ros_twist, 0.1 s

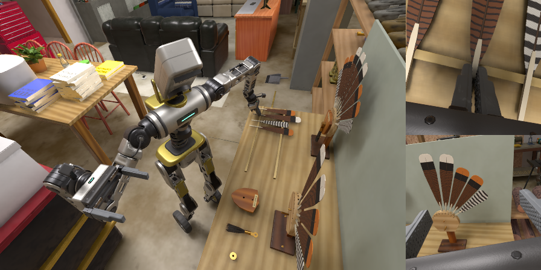R 367 -360 588, 83 55 -7, 56 -82 11, 110. L 50 665 24, 40 22 -89, 47 -88 0, 6. Base. Camera 686 -357 1015, -57 42 -71, 67 73 -10

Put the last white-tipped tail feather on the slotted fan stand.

right_twist: {linear: {x: 0.000, y: 0.000, z: 0.000}, angular: {x: 0.00, y: 0.00, z: 0.00}}
right_gripper: {position: 0.110}
left_twist: {linear: {x: 0.009, y: -0.004, z: 0.060}, angular: {x: 0.00, y: 0.00, z: 0.00}}
left_gripper: {position: 0.000}
cmd_vel: {linear: {x: 0.000, y: 0.000}, angular: {z: 0.00}}
